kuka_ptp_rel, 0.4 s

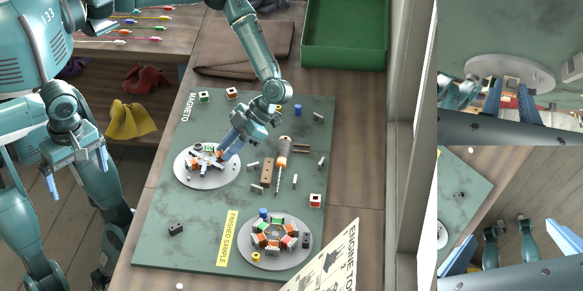R joints 101 31 -93 108 -80 90 -103, 408 -84 256, 0 0 -100, 0 -100 0, 110. L joints 74 67 -109 79 137 -71 60, 377 330 47, -25 -66 -71, 94 -35 0, 24. Torso joints 394. Base. Camera 1441 -524 1301, -58 46 -67, 65 76 -5

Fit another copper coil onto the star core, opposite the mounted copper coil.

L: PTP_REL {A1 0.03, A2 0.07, A3 0.01, A4 0.52, A5 -0.20, A6 0.37, A7 0.36}
L: GRIP(34.2)
